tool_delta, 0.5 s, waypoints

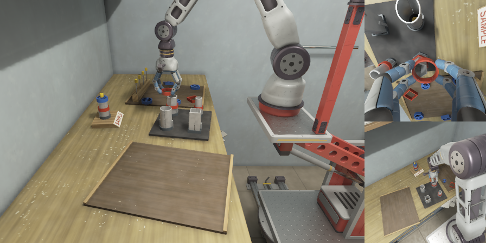R -62 395 1025, 0 100 0, -97 0 25, 39, tips 19 -27 146, 18 28 146, -18 28 146, -18 -27 146. Base. Camera 531, 0 48 88, 100 -1 0

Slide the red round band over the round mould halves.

R619471497500500520485t500511497i500484496m500485496r500514496 B500500500
